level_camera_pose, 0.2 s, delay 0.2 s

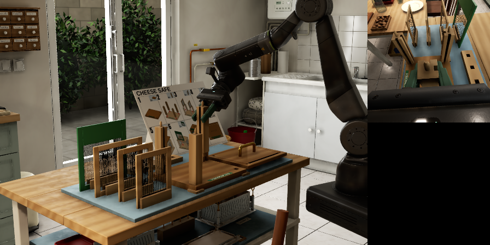R 53 323 1641, -54 59 -60, -74 1 67, 30. Base. Camera 535, 0 20 98, 100 0 0
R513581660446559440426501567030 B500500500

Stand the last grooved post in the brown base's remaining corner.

R537582657444558440427500569019
